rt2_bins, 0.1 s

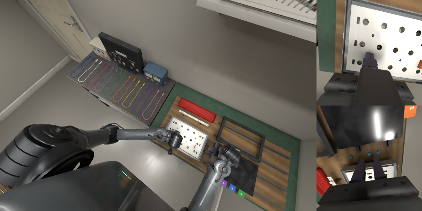R 381 -271 93, 0 0 -100, -100 -9 0, 25. L 334 -17 74, 25 3 -97, 9 -100 0, 1. Base. Camera 206 32 869, 30 21 -93, 58 -82 0

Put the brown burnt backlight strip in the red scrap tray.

0 128 128 128 128 128 128 187 127 138 136 128 128 128 255 128 128 128
